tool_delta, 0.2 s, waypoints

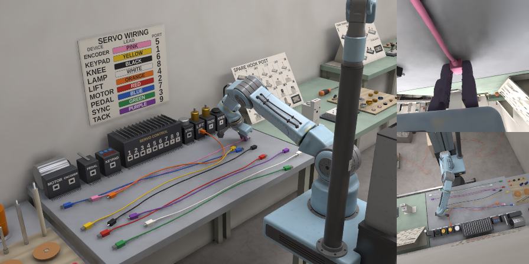R 176 887 1877, 34 91 25, -58 0 82, 16. Base. Camera 1705, -1 41 91, 100 3 0

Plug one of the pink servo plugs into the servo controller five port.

R492500482500500499484 B500500500
